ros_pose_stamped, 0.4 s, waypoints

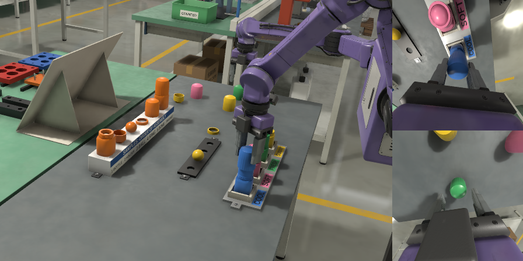R 548 -523 81, 0 0 -100, 99 -10 0, 66. L 411 201 127, 0 0 -100, -83 56 0, 46. Base. Camera 318 1276 682, 19 -88 -42, -96 -25 9
right_pose: {position: {x: 0.5477, y: -0.5230, z: 0.0807}, orientation: {x: -0.742, y: -0.670, z: 0.001, w: 0.001}}
right_gripper: {position: 0.0656}
left_pose: {position: {x: 0.4114, y: 0.2005, z: 0.1272}, orientation: {x: 0.467, y: -0.884, z: 0.001, w: 0.003}}
left_gripper: {position: 0.0456}
base: {forward: 0.0000, left: 0.0000, turn_left: 0.000}

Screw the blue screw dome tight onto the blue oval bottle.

left_pose: {position: {x: 0.4110, y: 0.2004, z: 0.0985}, orientation: {x: 0.270, y: -0.963, z: 0.000, w: 0.003}}
left_gripper: {position: 0.0376}
base: {forward: -0.0001, left: 0.0000, turn_left: 0.000}
